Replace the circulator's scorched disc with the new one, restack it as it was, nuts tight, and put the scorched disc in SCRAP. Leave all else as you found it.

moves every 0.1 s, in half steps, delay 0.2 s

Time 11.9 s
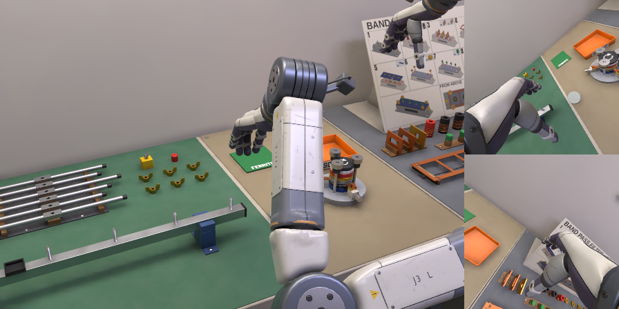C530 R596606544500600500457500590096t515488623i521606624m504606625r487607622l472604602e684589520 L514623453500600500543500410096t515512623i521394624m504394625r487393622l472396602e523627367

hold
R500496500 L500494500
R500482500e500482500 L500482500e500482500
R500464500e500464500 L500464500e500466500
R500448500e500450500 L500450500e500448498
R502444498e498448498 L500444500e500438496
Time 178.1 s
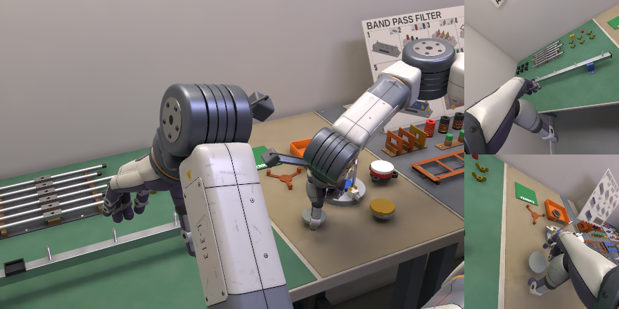C530 R539659464500600501515499599056t517499623i514598624m506544574r490540566l479539560e592595494 L476606385500600500572500430096t515512623i521394624m504394625r487393622l472396602e514610308

Rt499497500
hold
R500496500t499505501i500495501
R500480500500500496500t500514501i500488501
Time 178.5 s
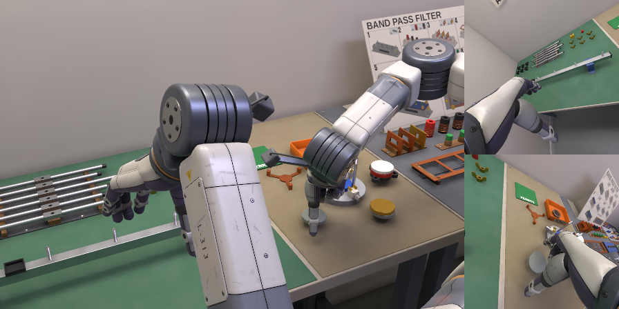C530 R539659464500600501515499599071t516488623i515605624m506544574r490540566l479539560e592595494 L476606385500600500572500430096t515512623i521394624m504394625r487393622l472396602e514610308

R498462500498500490500t500515502i500488501
R494466502497500478500i500492500
R494482502496500468500t500508499i500491499e479482471
R492498502494502464500t500499500i499500500e476480463
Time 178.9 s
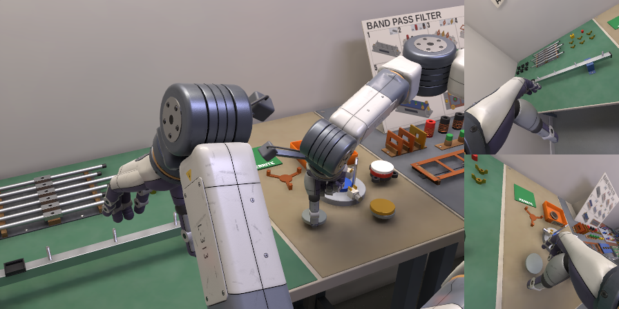C530 R539654464505600500515499599051t515502625i515592626m506544574r490540566l479539560e592593494 L476606385500600500572500430096t515512623i521394624m504394625r487393622l472396602e514610308

R494506502494502466500t500503500i500495500m500500498r500500499l500500499e472478457
R494510502495500472500t500503500i500496500m499500500r501500500l501500500
R496512502497500480500t499502500i500497500m500500501e483494471
R498510502498500490500t500502500i500497500m500500501r500500501l500500501e491496484
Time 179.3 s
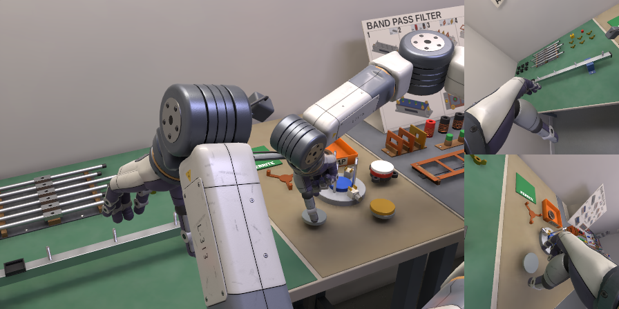C530 R538653464528596496516499599046t515505625i515587626m506544573r490540566l478539559e588589487 L476606385500600500572500430096t515512623i521394624m504394625r487393622l472396602e514610307

Rt500502500i500499500e498498496
hold
hold
Rt500498500
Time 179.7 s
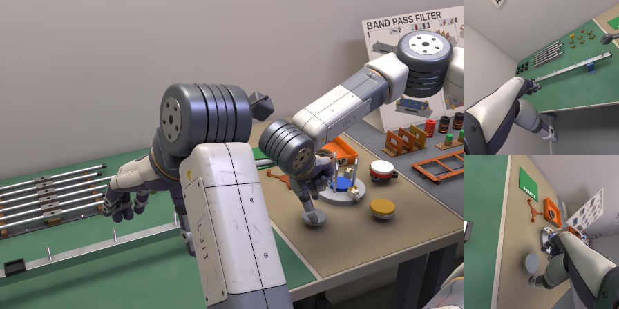C530 R538655464535594495516499599041t515508625i515584626m506544574r490540566l478539560e585589483 L476606385500600500572500430096t515512623i521394624m504394625r487393622l472396602e514609307

R500506498t500503500i500495500m500500499r500500499l501500499
R500516498498500498500t500499500i500499500m500499500
R500524498t500505500i500495500m500500498r500500498l501500498e498524500
R498526500t500501500i500503500m500500501r500500501l500500501e498526500
R500520500r500500501l500500501e500522502
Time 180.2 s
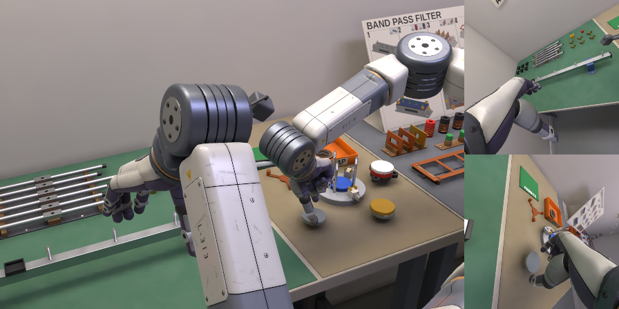C530 R538655464535594495516500599038t515509625i515581626m506544574r490540566l479539560e585590483 L476606385500600500572500430096t515512623i521394624m504394625r487393622l472396602e514610307

Rm500500501l500500501
hold
hold
hold
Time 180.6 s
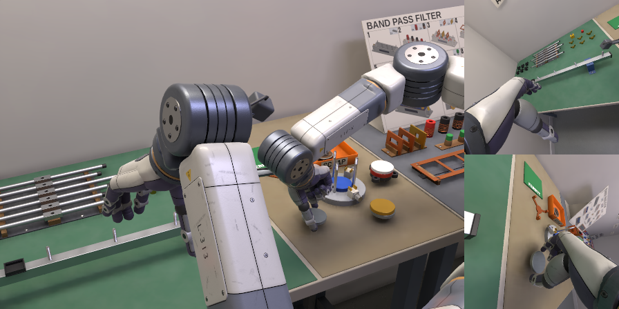C530 R538660464536593494516500599038t515511625i515583626m506544575r490540566l479539560e585594483 L476606385500600500572500430096t515512623i521394624m504394625r487393622l472396602e514609307

Rt500503500i500496500
hold
Rt500504500i500496500
Rt500503500i500495500
Rt500504500i500495500
Ri500495500
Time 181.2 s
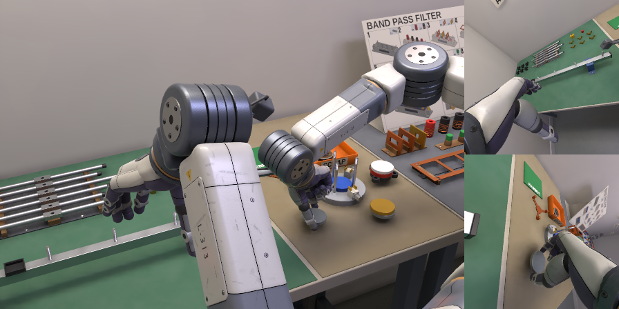C530 R538660464536593494516500599032t515514625i515579626m506544574r490540566l479539560e585594483 L476606385500600500572500430096t515512623i521394624m504394625r487393622l472396602e514609307

Rt500500499i500498499
Rt500505499i500494499m500500498r500501498l500500498
Rm500500497r500500497
Rt500507499m500500497l501500497
Ri501494499m500500497r500500497
Rm500500497r500500497l501500498
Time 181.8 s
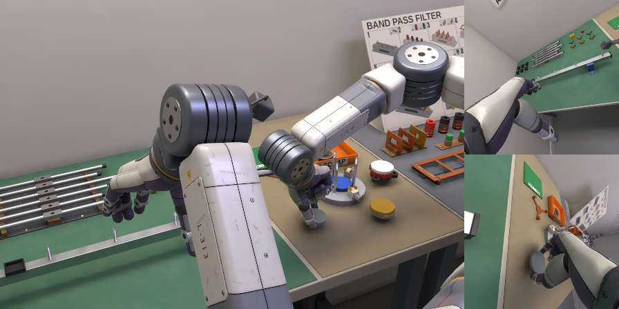C530 R538660464536593494516500599030t515514624i515576625m506544573r490540565l479539559e585594483 L476606385500600500572500430096t515512623i521394624m504394625r487393622l472396602e514609307

Rm500500497l500500498
R500498500m500500497r500501498l500500498
R500490500
R500476500e500476498
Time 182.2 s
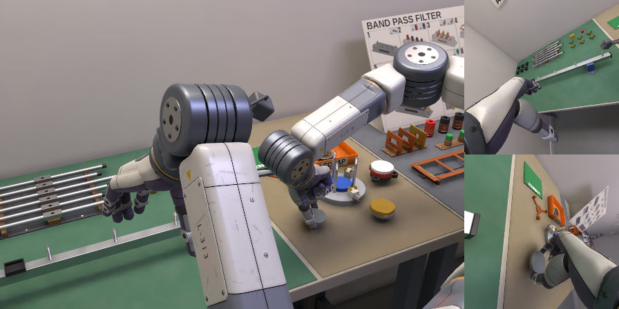C530 R538660464536593494516500599030t515515624i515576625m506544569r490540561l479539556e585594483 L476606385500600500572500430096t515512623i521394624m504394625r487393622l472396602e514609307

R502458504t500506500m500501499r500501498l500501499e506458502
R507442512e512446509
R521434531500502500500e525440525
R532432552e538438540
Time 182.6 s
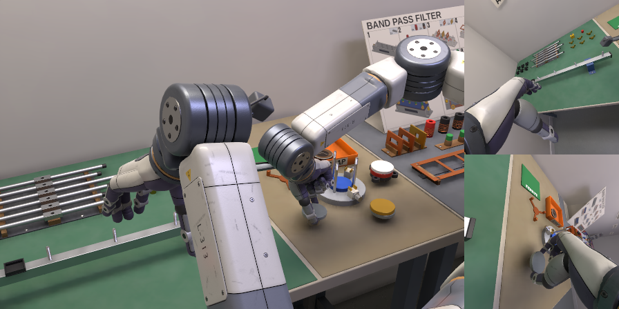C530 R538655464536593494516500599030t515515624i515576625m506544567r490541560l479539554e585589483 L476606385500600500572500430096t515512623i521394624m504394625r487393622l472396602e514609307

R541436566500502500500e550438548
R545442572500502500500e556424541
R546444574e559412529
R547448572500502500500e559408517
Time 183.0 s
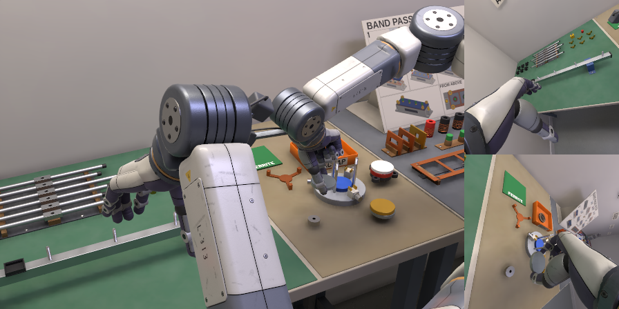C530 R544642473535593494517500599030t515515625i515576625m506545566r490542559l478540554e592577490 L476606385500600500572500430096t515512623i521394624m504394625r487393622l472396602e514610307

R543474566500504500500e551442519
R535502556e539480526
R522526537e519508523
R507534516e501516512
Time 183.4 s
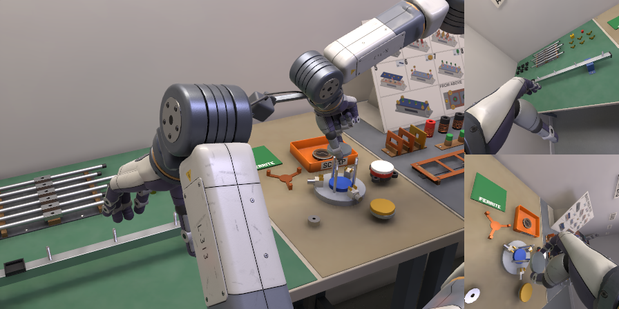C530 R553633487535594493519500598030t515515625i515576625m506545566r490542559l478540554e604561496 L476606384500600500572500430096t515512623i521394624m504394625r487393622l472396602e514610307

R502526502e494512502
hold
hold
hold
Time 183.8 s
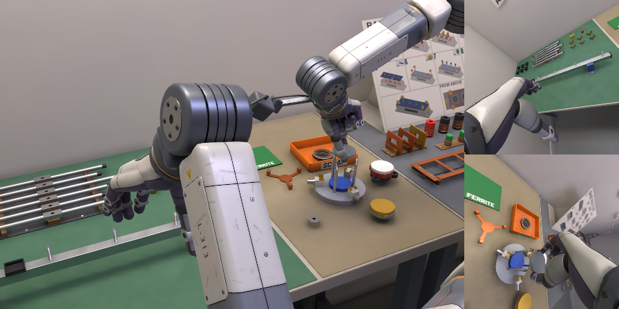C530 R556639492535593493519500598030t515515625i515576625m506545566r490542559l479540554e606563499 L476606385500600500572500430096t515512623i521394624m504394625r487393622l472396602e514610307

hold
R498504502
R500508504500498498500
R500510504
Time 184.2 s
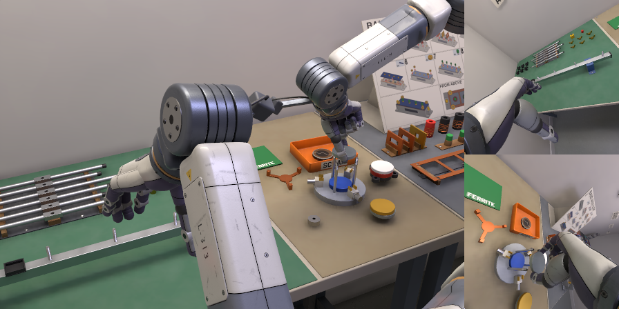C530 R556639492535593493519500598030t515515625i515576625m506545566r490542559l478540554e606563499 L476606385500600500572500430096t515512623i521394624m504394625r487393622l472396602e514609307

R500512502
R500512500
R500514500
R500518500
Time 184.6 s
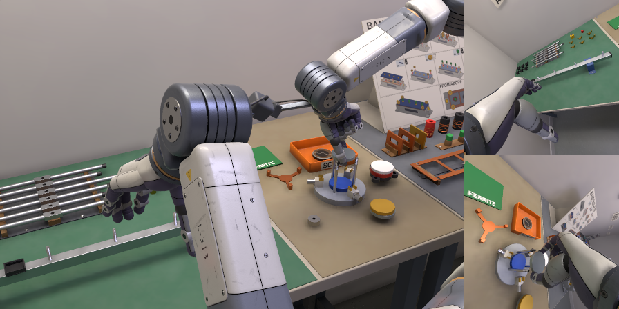C530 R556641493536593493518500598030t515515625i515576625m506545566r490542559l479540554e606564499 L476606385500600500572500430096t515512623i521394624m504394625r487393622l472396602e514609307

R500526500
R500532500
R500534500
R500534500
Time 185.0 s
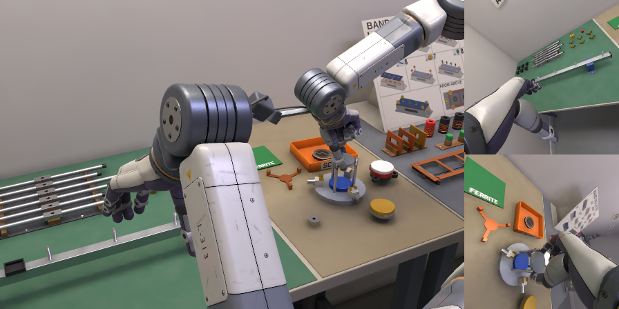C530 R556645493536593493518500598030t515515625i515576625m506545566r490542559l478540554e605566499 L476606385500600500572500430096t515512623i521394624m504394625r487393622l472396602e514609307

R500534500
R500532500
R500530500
R500524500
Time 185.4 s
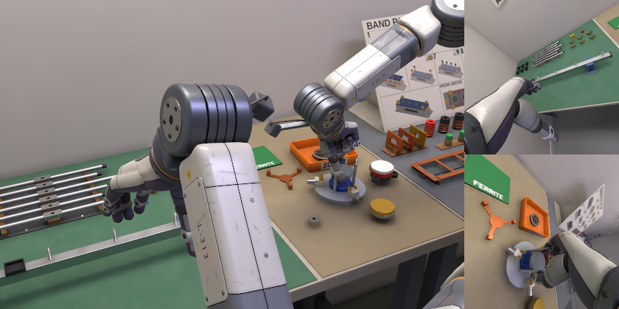C530 R556652493536593493518500598030t515515625i515576625m506545566r490542559l478540554e603570500 L476606385500600500572500430096t515512623i521394624m504394625r487393622l472396602e514609307

R500516500
R500508500
hold
hold
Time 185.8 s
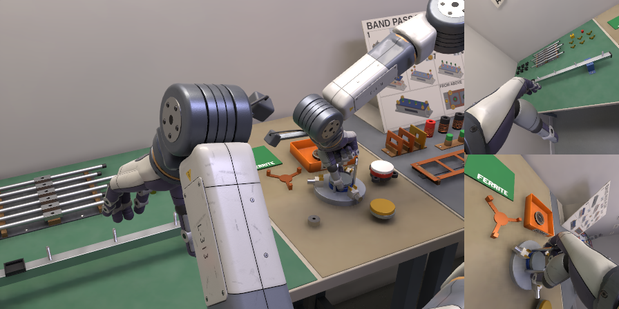C530 R556657493536593493518500598030t515515625i515576625m506545566r490542559l478540554e602573500 L476606385500600500572500430096t515512623i521394624m504394625r487393622l472396602e514609307

Rt501505500i500496500
R500498500t500502500i500499500
Rt500499500i500501500
Rt500497500i500503500
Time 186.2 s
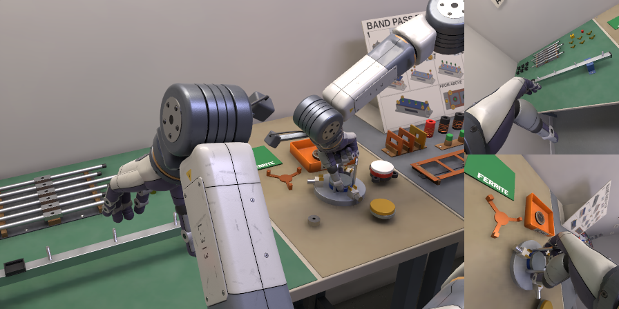C530 R556657493536593493518500598031t515515625i515576625m506545566r490542559l478540554e602574500 L476606385500600500572500430096t515512623i521394624m504394625r487393622l472396602e514609307

Rt500495500i500505500
Rt500495500i500506500m500500502r500500502l500500502
Rt500498500m500500503
Ri500504500m500498507
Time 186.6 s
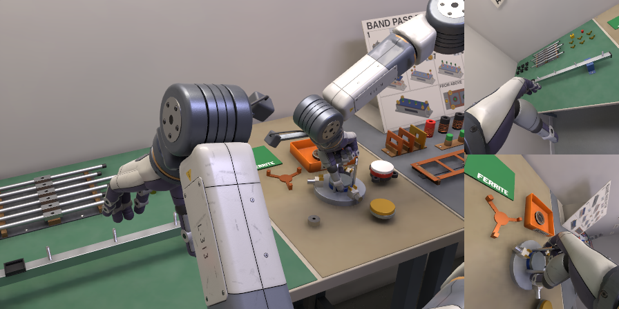C530 R556657493536593493518500598036t515511625i515579625m506545566r490542559l478540554e602573500 L476606385500600500572500430096t515512623i521394624m504394625r487393622l472396602e514609307

R500488500i500504500m500498507r500500502l500500502
R500468500i500501500m500500505
R500446500m500501502r500500502
R500430500m500501500r500500502l500500502
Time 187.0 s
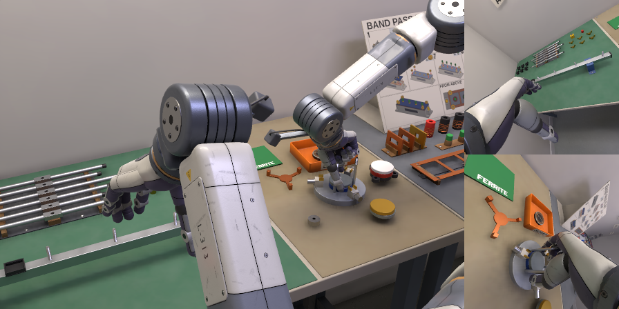C530 R556655493536593493518500598038t515510625i515584625m506543574r490541561l478540556e602573500 L476606385500600500572500430096t515512623i521394624m504394625r487393622l472396602e514609307

R500428500
R500436500r500500502
R500458500
R500480500r500499501l501499501
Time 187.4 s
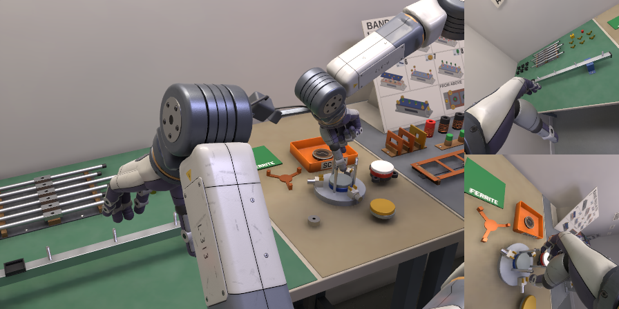C530 R556643493535593494518500598039t515510625i515584625m506544574r490541564l478540558e605566499 L476606385500600500572500430096t515512623i521394624m504394625r487393622l472396602e514609307

Rr500499502
Rr500499501
hold
R498498500500498500500t500505500i500494500
R492482504500490504500t500511500i500488500
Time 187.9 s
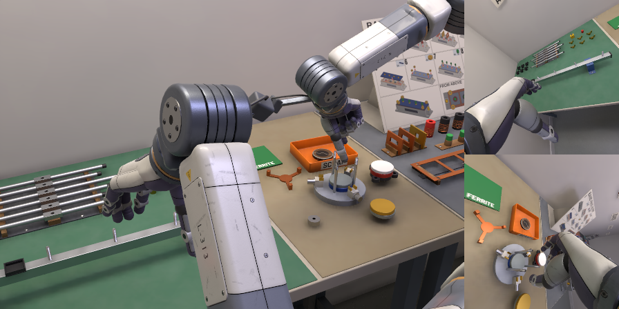C530 R556638493536593493518500598039t515510625i515584625m506544574r490540566l479539559e607563499 L476606385500600500572500430096t515512623i521394624m504394625r487393622l472396602e514609307

R480470509498478506500i500488500
R457490520495454514500t500510500i500488500e518486507
R435522529493432520500t500510500i500489500
R420542536489416521500t500510500i500495500
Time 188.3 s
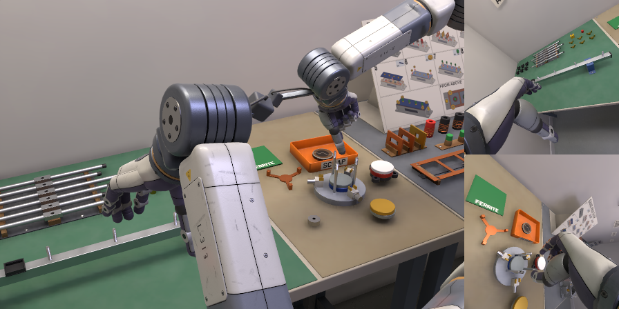C530 R553634494534594496508501600024t515519625i515573625m506544574r490540566l479539559e608562499 L476606385500600500572500430096t515512623i521394624m504394625r487393622l472396602e514609307

R416552538487412521500t500504500i500495500
R416554540483410521500i500499500
R418552538479410519500t500504499i500494499m500500499r500500499l500500499
R420550538479416515500t500501500i500499500m500499500r499500500l500500501
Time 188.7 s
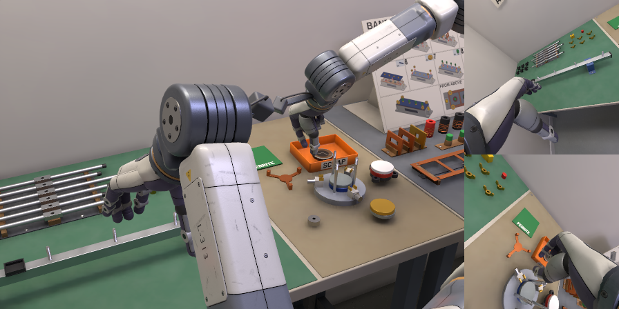C530 R537643501520598503453506588011t515528625i515565625m506544574r490540566l479539559e613565505 L476606385500600500572500430096t515512623i521394624m504394625r487393622l472396602e514609307

R426548536479424511500t500505499i500495499m500500499r500500499l500500499
R444546529484444507500t500501500i500502500m500500501r500500501l500500501
R467540518490466506500
R486526507496484504500t500499500
